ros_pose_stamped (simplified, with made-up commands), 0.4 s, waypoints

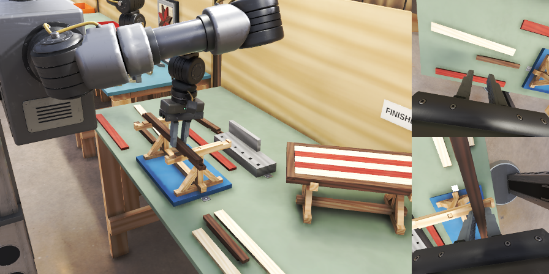R 359 -126 191, -14 -1 -99, -99 0 14, 20. L 436 390 206, 1 0 -100, 1 -100 0, 28. Base. Camera -66 -1016 714, 44 77 -46, 87 -49 1
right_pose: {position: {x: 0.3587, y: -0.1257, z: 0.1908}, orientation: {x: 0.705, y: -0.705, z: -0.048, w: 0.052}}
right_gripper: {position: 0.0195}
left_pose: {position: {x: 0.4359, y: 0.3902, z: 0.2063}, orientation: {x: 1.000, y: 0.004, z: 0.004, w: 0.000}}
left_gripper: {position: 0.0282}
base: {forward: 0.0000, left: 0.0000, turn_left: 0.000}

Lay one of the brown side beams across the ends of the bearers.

right_pose: {position: {x: 0.3366, y: -0.0592, z: 0.1875}, orientation: {x: 0.705, y: -0.704, z: -0.060, w: 0.060}}
right_gripper: {position: 0.0000}
left_pose: {position: {x: 0.4357, y: 0.3899, z: 0.2064}, orientation: {x: 1.000, y: 0.003, z: 0.004, w: 0.000}}
base: {forward: -0.0001, left: 0.0000, turn_left: 0.000}
